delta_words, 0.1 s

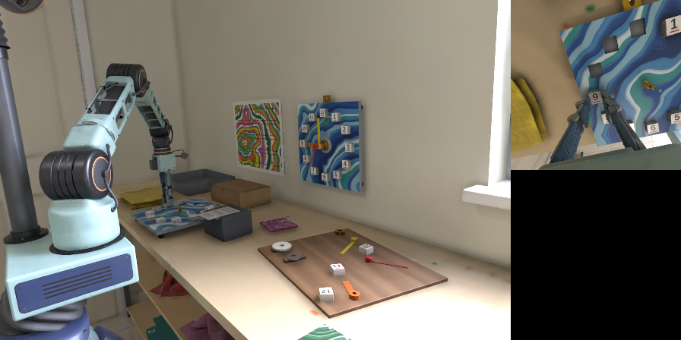R -363 348 1345, 0 100 0, 58 0 -81, 24. Base. Camera 404, -1 18 98, 100 7 0

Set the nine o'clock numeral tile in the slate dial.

R right 1 near 1 tipaway 0 open 12 B500500500
